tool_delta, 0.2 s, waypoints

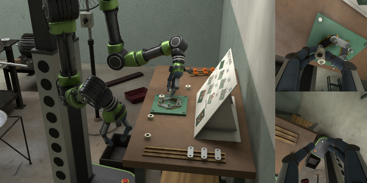R -100 723 1066, 0 100 0, -94 0 -33, 33, tips 0 -26 145, 12 24 146, -12 24 146. L 154 757 1542, -21 98 -3, 17 0 -99, 19, tips 0 17 145, 12 -19 146, -12 -19 146. Base. Camera 820, -1 44 90, 100 3 0

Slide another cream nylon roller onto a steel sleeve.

R500500500500500500499t500501500i500500500m500500500 L499500502500500500485t500491497i500508497m500508498
